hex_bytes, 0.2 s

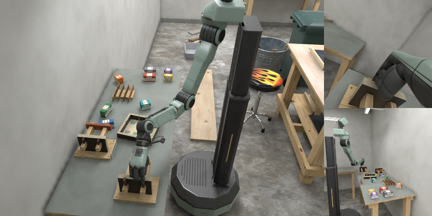R -101 1090 806, 1 94 -34, -27 -33 -90, 0, tips 27 52 97, 23 57 149, 8 53 89, -13 48 80. Base. Camera 1237, 0 62 78, 100 0 0

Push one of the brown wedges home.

8017F981B800800800FFF800800800800800800800800800800800800800800800
